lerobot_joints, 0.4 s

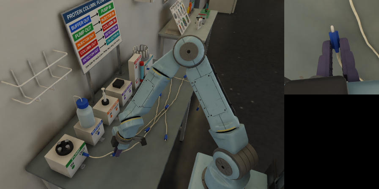R joints 33 35 48 129 -61 16 10, 497 80 78, 27 26 -93, 71 -70 1, 12. Torso joints 528. Base. Camera 192 491 821, 31 -70 -64, -92 -39 -2
{"j1.pos": 32.6, "j2.pos": 35.4, "j3.pos": 47.5, "j4.pos": 128.6, "j5.pos": -61.1, "j6.pos": 16.0, "j7.pos": 10.1, "grip.pos": 17, "t1.pos": 527.6, "forward.pos": 0.0, "left.pos": 0.0, "turn_left.pos": 0.0}

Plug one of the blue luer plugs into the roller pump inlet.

{"j1.pos": 9.2, "j2.pos": 33.8, "j3.pos": 29.3, "j4.pos": 120.0, "j5.pos": -56.5, "j6.pos": 14.6, "j7.pos": 38.4, "grip.pos": 0, "t1.pos": 527.5, "forward.pos": 0.0, "left.pos": 0.0, "turn_left.pos": 0.0}
